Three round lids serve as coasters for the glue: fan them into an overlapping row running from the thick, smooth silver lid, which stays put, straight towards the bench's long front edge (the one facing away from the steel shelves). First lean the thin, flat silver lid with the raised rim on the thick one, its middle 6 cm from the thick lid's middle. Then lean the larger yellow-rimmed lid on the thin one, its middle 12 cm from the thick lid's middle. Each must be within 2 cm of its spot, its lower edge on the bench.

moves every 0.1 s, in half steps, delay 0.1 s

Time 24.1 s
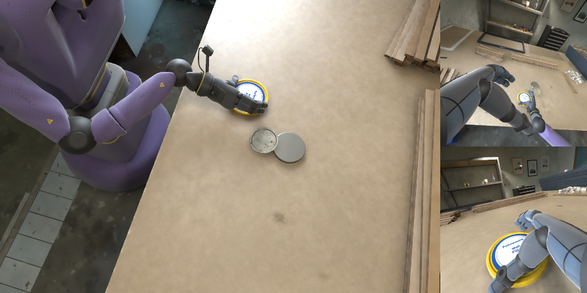C568 R519690360575559531551479417083t519476596i526597603m507597603e412673324 L485598420486563424403476498083t517511604i526408607m507408607e472618508

R488492429487482491500t498503502e470480434
R488496424492482494500m500500501e470476432
R492498450t498500500i500499501m500501500e481484457
Rt497502501i500496502m500499501e494494487
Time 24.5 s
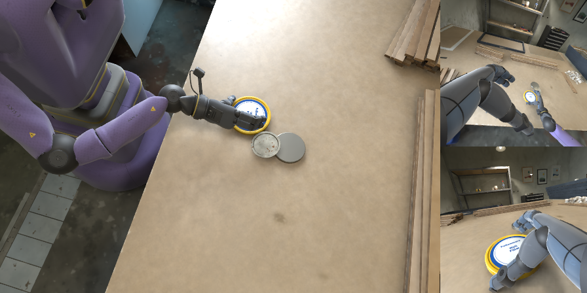C568 R517689347573558536559473424083t520479598i526595603m507595603e406670312 L485598420486563424403476498083t517511604i526408607m507408607e472618508

Rt497504502i500495502m500498501
R498496501500500500500t497506503i500494502m500497501
R498498501t497506503i500494502m500498501
Rt497505502i500495502m500498501
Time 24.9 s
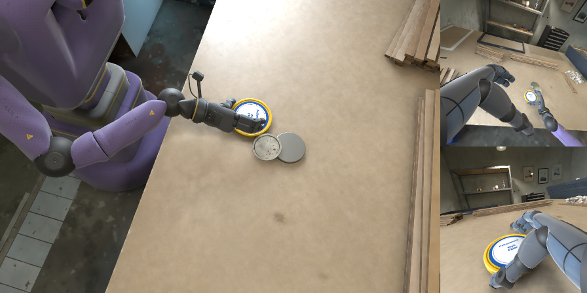C568 R517689347573558536559473424083t520483600i526591605m507591605e406669311 L485598420486563424403476498083t517511604i526408607m507408607e472618508

Rt497509504i500495502m500498502
Rt497509504
Rt497500501i500505500m500505500
Rt496502501
